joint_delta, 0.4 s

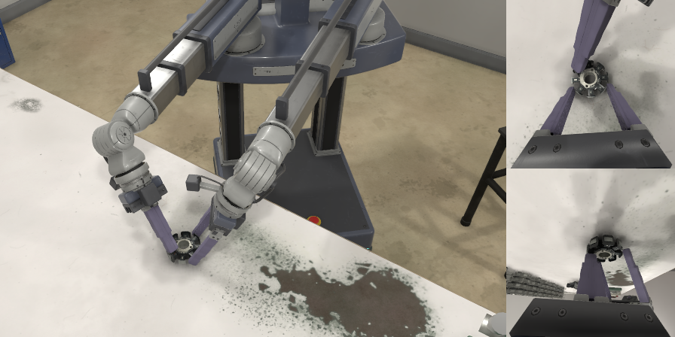R joints 31 91 91 35 -76 -71, 667 -387 39, 50 35 -79, -57 82 0, 0. L joints -32 157 184 28 -79 109, 660 -336 21, -8 -49 -87, -99 16 0, 62. Torso joints 490. Camera 1389 -326 920, -72 10 -69, 15 99 0

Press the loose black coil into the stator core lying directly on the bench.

R509497497532504485500 L500500500501499495518
